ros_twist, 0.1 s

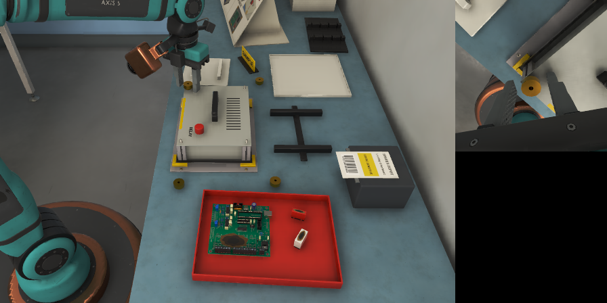R 381 374 71, 0 0 -100, 92 -40 0, 42. Camera 582 -466 671, -8 70 -70, 99 11 0

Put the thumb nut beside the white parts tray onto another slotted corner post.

twist: {linear: {x: 0.077, y: 0.050, z: 0.122}, angular: {x: 0.00, y: 0.00, z: 1.44}}
gripper: {position: 0.042}
